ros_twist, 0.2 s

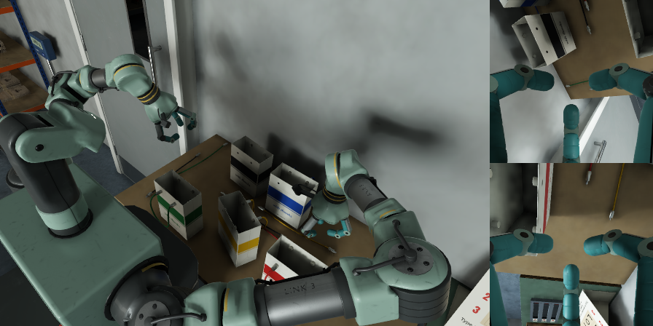R 493 -279 1108, 4 0 -100, 94 -33 4, 34, tips 0 -29 133, 20 11 133, -20 11 133. L 441 201 1218, 45 -25 -86, -89 -6 -45, 40, tips 0 28 132, 24 -14 133, -24 -14 133. Base. Camera -44 -408 1801, 59 44 -68, 64 -76 6

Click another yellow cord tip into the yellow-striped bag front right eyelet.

right_twist: {linear: {x: 0.062, y: -0.011, z: 0.003}, angular: {x: 0.02, y: -0.02, z: -0.35}}
right_gripper: {position: 0.028}
right_thumb: {thumb_x: 0.000, thumb_y: 0.016, thumb_z: 0.000}
right_index: {index_x: 0.000, index_y: 0.000, index_z: 0.000}
right_middle: {middle_x: 0.000, middle_y: 0.000, middle_z: 0.000}
left_twist: {linear: {x: 0.000, y: 0.000, z: 0.000}, angular: {x: 0.00, y: 0.00, z: 0.00}}
left_gripper: {position: 0.040}
left_thumb: {thumb_x: 0.000, thumb_y: 0.000, thumb_z: 0.000}
left_index: {index_x: 0.000, index_y: 0.000, index_z: 0.000}
left_middle: {middle_x: 0.000, middle_y: 0.000, middle_z: 0.000}
cmd_vel: {linear: {x: 0.000, y: 0.000}, angular: {z: 0.00}}
